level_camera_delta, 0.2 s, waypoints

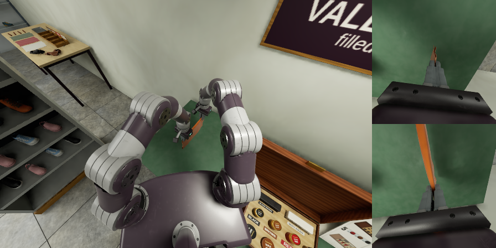R 113 696 541, 0 100 0, -80 0 61, 9. L -13 696 374, 1 100 1, -80 0 60, 2. Base. Head -8 55. Camera 1672, 0 82 57, 100 0 0

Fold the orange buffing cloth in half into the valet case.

R488498499500500500496 L487498500500500501498 B500500500
